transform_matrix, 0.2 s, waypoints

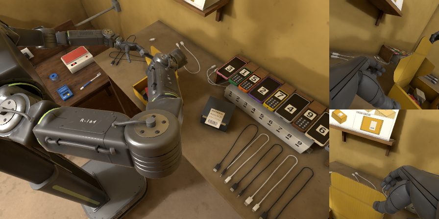R 542 -150 1118, 15 49 -86, 98 2 18, 32, tips 13 17 105, 18 62 105, 3 62 105, -11 62 102, -23 63 92. L 531 123 967, -27 -88 -38, -94 33 -9, 68, tips 13 1 105, 17 -79 105, 3 -79 106, -11 -80 102, -23 -81 90. Base. Camera 193 -600 1668, 29 46 -84, 76 -64 -9
right matrix: -0.104 0.983 0.152 0.542 0.870 0.016 0.493 -0.150 0.483 0.183 -0.857 1.118; gripper: 0.032; thumb: 0.013 0.017 0.105; index: 0.018 0.062 0.105; middle: 0.003 0.062 0.105; ring: -0.011 0.062 0.102; little: -0.023 0.063 0.092
left matrix: -0.207 -0.939 -0.274 0.531 -0.329 0.330 -0.884 0.123 0.921 -0.093 -0.378 0.967; gripper: 0.068; thumb: 0.013 0.001 0.105; index: 0.017 -0.079 0.105; middle: 0.003 -0.079 0.106; ring: -0.011 -0.080 0.102; little: -0.023 -0.081 0.090
base: 0.000 0.000 0.000

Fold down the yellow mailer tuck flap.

right matrix: -0.081 0.985 0.150 0.555 0.880 0.000 0.475 -0.114 0.468 0.170 -0.867 1.115
left matrix: -0.196 -0.946 -0.260 0.537 -0.332 0.313 -0.890 0.120 0.923 -0.088 -0.375 0.967
